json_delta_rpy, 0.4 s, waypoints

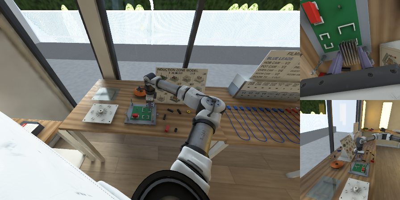R 730 270 80, 0 -1 -100, 93 36 -1, 39. Base. Camera 245 36 628, 66 32 -68, 44 -90 0

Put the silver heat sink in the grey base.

{"arm": {"position": {"x": -9.2, "y": 29.6, "z": -30.4}, "rotation": {"roll": 0.2, "pitch": -0.1, "yaw": 0.0}, "grip": 0.26}}
